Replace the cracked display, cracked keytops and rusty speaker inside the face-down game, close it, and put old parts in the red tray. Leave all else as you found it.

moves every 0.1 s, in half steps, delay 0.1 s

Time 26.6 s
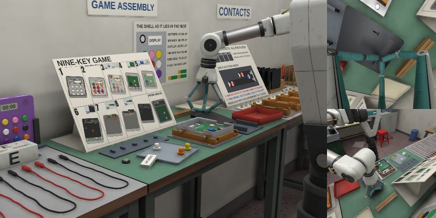C513 R539590611493600507425491565008t500486667i507505665m494505666e630493600

Ri508504502m490504501
Ri508503502m490504501
Ri506502502m493502501
Ri505502502m498500501
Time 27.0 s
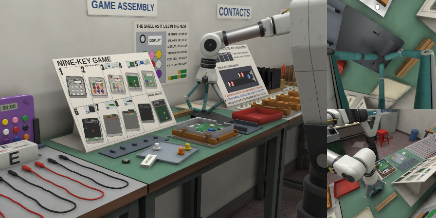C513 R539590611493600507425491565024t500481667i515509666m483510667e630493600

Ri504501503m502499501
Rt500501501
Rt500502500i502501503m503499500
Ri502501503m502499500
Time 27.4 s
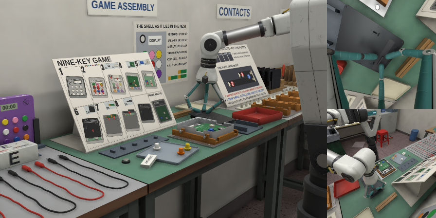C513 R539590611493600507425491565025t500481668i517509667m484509668e630493600

Ri501501503
Rm499500500
R501496498i501501503m499500500
R501486498
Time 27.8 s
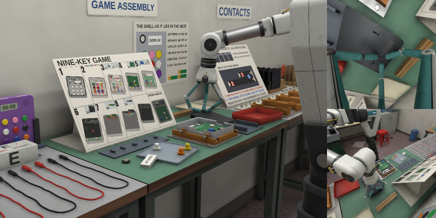C513 R539589611493600507425490565023t500483667i516509668m485509667e630493600

R502470494500508500500t500498500i503502502m498501500
R501452490498522501500i503502501
R501440475496540501500i500500498m499501500
R501440456494554500500
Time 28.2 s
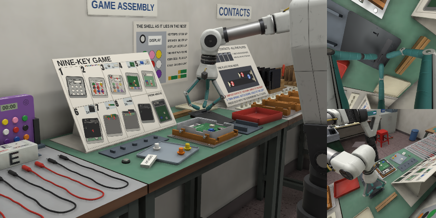C513 R539585610493600506430491571027t500481667i519511670m483510668e631492600

R502452438494564500500i498499498e499474498
R502466425494570500500
R505482414494574500500
R504490405494576500500
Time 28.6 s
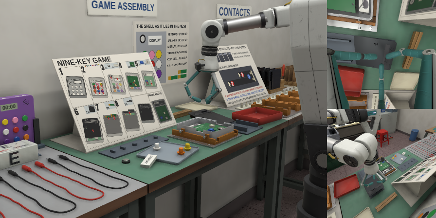C513 R540577598495600505465494593026t500481667i517510667m483510668e630487600

R504496399494576500500
R504496397494576498500
R505498395494576498500
R504498397494578498500e473492500
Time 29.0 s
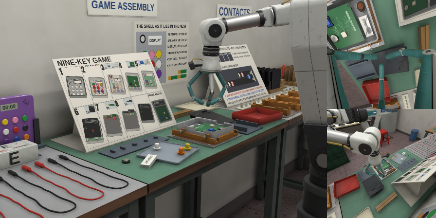C513 R541577581497600504508497600026t500481667i517510667m483510668e627486600

R504498397494578498500e469488499
R505498401494576498500
R506502406494570498500
R505506414494560498500
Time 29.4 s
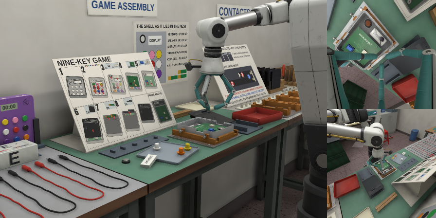C513 R541577565499600502550499587026t500481667i517510667m483510668e621484600

R503510428496542499500
R502510446498524499500
R502508465
R501504482
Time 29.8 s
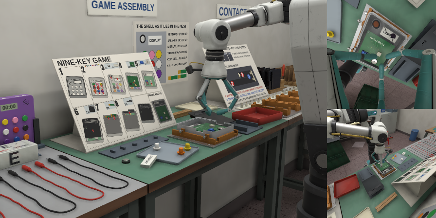C513 R542579555500600500565500576026t500481667i517510667m483510668e615484599

hold
hold
hold
R501510498
R501522498
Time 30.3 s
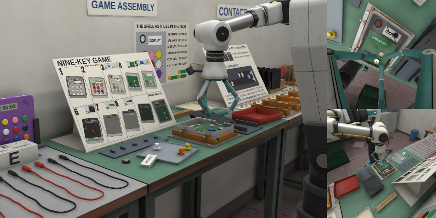C513 R542580554500600500565500576026t500481667i517510667m483510668e615485599

R501534496
R501538496501498498500e493514502
R501536496
R499530498
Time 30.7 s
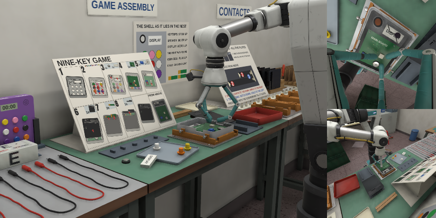C513 R542585554500600500565500576026t500481667i517510667m483510668e614487600

R501522498
R501514498
hold
hold
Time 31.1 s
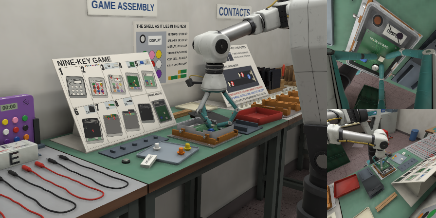C513 R542589554501600500565500576026t500481667i517510667m483510668e613488600

hold
Rt500504500i496498500m504497500
hold
Rt500504500i496498500m504497500
Rt500504501i496498500m505498500
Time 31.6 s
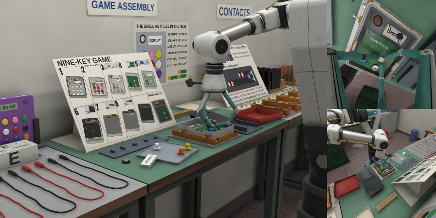C513 R542589554500600500565500576018t500485667i514508667m487507668e613489600

Rt500504501i501500500m505498500
Rt500499500i499499499m501500499
R501500498t500501498i496497497m503498497
Rt500503497i492496496m505497496
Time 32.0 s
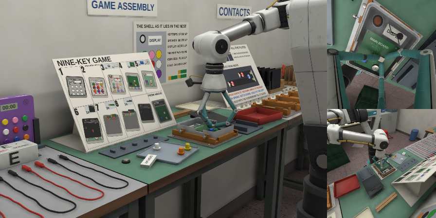C513 R542589554500600500565500576015t500486667i513508667m489506668e613489600

Ri495497498m504498498
Rt500503499
hold
Ri495498498
Rm505498498
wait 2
R501488498i494497497
R501478498t500503498
R504464501m505497497
